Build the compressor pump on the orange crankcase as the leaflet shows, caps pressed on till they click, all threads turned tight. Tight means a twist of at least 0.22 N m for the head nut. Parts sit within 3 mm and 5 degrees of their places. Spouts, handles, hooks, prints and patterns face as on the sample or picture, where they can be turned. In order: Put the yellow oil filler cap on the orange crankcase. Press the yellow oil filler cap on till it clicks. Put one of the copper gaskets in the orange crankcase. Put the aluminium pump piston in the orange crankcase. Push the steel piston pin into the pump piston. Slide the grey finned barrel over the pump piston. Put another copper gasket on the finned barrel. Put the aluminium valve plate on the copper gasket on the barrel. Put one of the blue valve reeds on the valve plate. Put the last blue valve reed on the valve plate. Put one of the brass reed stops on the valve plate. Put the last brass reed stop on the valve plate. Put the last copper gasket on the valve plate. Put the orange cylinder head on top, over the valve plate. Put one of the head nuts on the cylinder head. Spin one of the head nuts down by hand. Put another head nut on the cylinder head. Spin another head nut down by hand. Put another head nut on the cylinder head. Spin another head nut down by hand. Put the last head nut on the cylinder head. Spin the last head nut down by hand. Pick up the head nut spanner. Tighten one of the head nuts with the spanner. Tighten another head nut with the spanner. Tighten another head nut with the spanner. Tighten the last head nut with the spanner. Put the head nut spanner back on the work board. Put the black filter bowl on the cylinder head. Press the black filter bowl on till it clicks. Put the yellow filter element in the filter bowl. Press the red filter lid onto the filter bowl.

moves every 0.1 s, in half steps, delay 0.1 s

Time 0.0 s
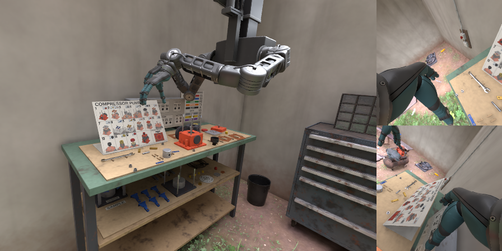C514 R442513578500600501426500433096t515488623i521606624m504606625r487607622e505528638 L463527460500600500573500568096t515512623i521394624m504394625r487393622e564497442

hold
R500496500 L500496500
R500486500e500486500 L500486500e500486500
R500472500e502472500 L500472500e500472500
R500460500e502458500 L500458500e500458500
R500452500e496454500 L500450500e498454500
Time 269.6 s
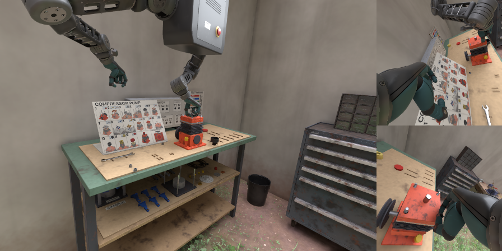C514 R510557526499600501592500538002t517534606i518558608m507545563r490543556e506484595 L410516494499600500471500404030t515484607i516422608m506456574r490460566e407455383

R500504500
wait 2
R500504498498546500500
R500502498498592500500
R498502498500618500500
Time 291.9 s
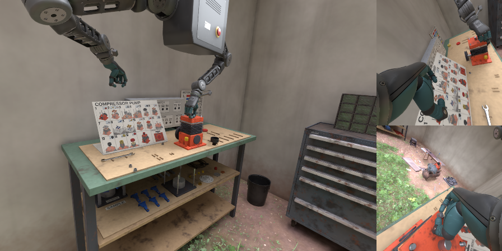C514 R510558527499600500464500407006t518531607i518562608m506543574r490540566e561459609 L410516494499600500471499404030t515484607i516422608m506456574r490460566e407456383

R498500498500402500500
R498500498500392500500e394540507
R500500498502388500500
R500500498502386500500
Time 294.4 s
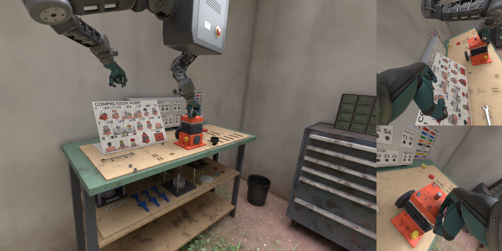C514 R510558526499600500553500585004t517533606i518560607m506543573r490540565e483480584 L410516494499600500471499404030t515484607i516422608m506456574r490460566e407456383

Rt501507498i501495498m500500497r500500497
R502500502500508500500t500504499i500496499m500500497
R502500502500546500500t500503499i500498499m500500497r500500497
R502500500500590500500i500497499m500500497
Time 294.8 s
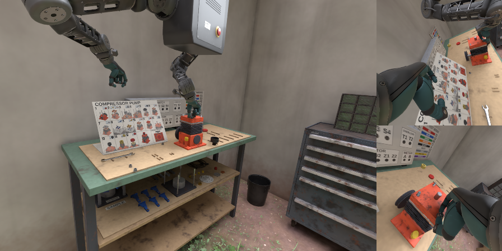C514 R510558526499600500555500584004t517533606i518560607m506544569r490540561e483480584 L410516494499600500471499404030t515484607i516422608m506456574r490460566e407455383

R500500500498614500500t501504498m500500497r500501498
R500500500498620500500t501505498i501497499m500500497r500501498
R500500500498620500500t501506498i501496498m500501498
R500500500500620500500t501506497i501495497m500501498r500501498
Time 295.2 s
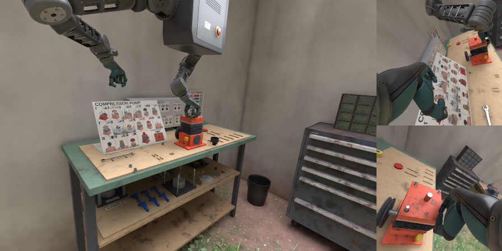C514 R510558526499600500596501528004t517533606i518560608m506544565r490541558e499479597 L410516494499600500471500404030t515484607i516422608m506456574r490460566e407455383

R500500502500620500500t501507497
R500500502498620500500r500501499
R500500502498620500500
R500500502498620500500
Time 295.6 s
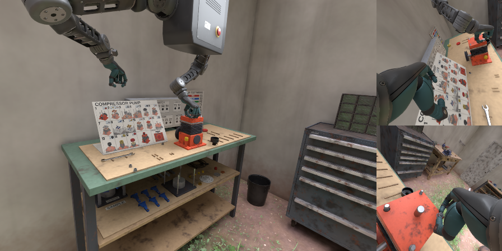C514 R509558526499600500585501448004t517533606i518560608m506545563r490542556e523474608 L410516494499600500471500404030t515484607i516422608m506456574r490460566e407455383

R500500502498620500500
R500500502498618500500
R502500500500606500500
R502500500500594500500
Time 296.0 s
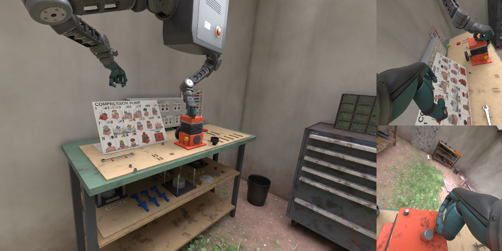C514 R509559527500600500509500400004t517534606i518560608m506545563r490543556e552463611 L410516494499600500471500404030t515484607i516422608m506456574r490460566e407455383

R502500500498584502500
R502500500498574502500
R502498500498566500500
R502498498498562500500
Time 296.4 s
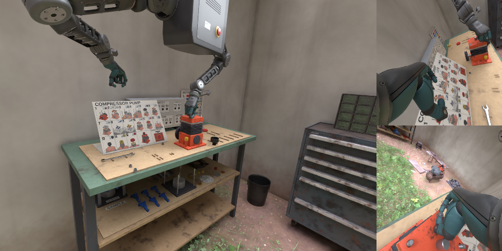C514 R509559527499600500460500408004t517534606i518561608m506545563r490543556e562459609 L410516494499600500471500404030t515484607i516422608m506456574r490460566e407455383

R502500498500562500500
R502500498500562500500
R502500498500564500500
R500500498500564502500
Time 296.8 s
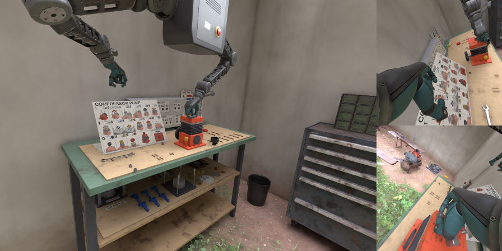C514 R510559527500600500425500434004t517534606i518561608m506545563r490543556e573459602 L410516494499600500471500404030t515484607i516422608m506456574r490460566e407455383

R502500498500576500500e551516447
R502500498498594500500
R500500498498610500500
R500500498500616500500
